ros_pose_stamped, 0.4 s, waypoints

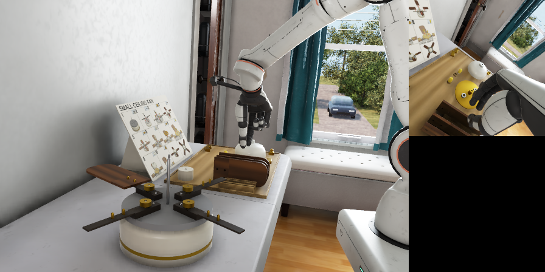R 412 -481 141, 1 1 -100, -18 -98 -1, 18, tips 21 47 176, 34 86 178, 9 86 178, -14 57 93, -31 55 85. Base. Camera 439 729 432, 9 -97 -23, -99 -10 5
pose: {position: {x: 0.4121, y: -0.4811, z: 0.1411}, orientation: {x: -0.996, y: 0.090, z: -0.003, w: 0.004}}
gripper: {position: 0.0181}
thumb: {thumb_x: 0.0213, thumb_y: 0.0468, thumb_z: 0.1763}
index: {index_x: 0.0340, index_y: 0.0862, index_z: 0.1782}
middle: {middle_x: 0.0090, middle_y: 0.0861, middle_z: 0.1779}
ring: {ring_x: -0.0138, ring_y: 0.0571, ring_z: 0.0933}
little: {little_x: -0.0305, little_y: 0.0551, little_z: 0.0848}
base: {forward: 0.0000, left: 0.0000, turn_left: 0.000}

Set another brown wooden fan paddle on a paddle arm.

pose: {position: {x: 0.4118, y: -0.4803, z: 0.1334}, orientation: {x: -0.996, y: 0.090, z: -0.003, w: 0.004}}
gripper: {position: 0.0149}
thumb: {thumb_x: 0.0218, thumb_y: 0.0503, thumb_z: 0.1758}
index: {index_x: 0.0330, index_y: 0.0832, index_z: 0.1777}
middle: {middle_x: 0.0090, middle_y: 0.0841, middle_z: 0.1774}
ring: {ring_x: -0.0138, ring_y: 0.0571, ring_z: 0.0923}
little: {little_x: -0.0299, little_y: 0.0556, little_z: 0.0839}
base: {forward: 0.0000, left: -0.0002, turn_left: 0.000}
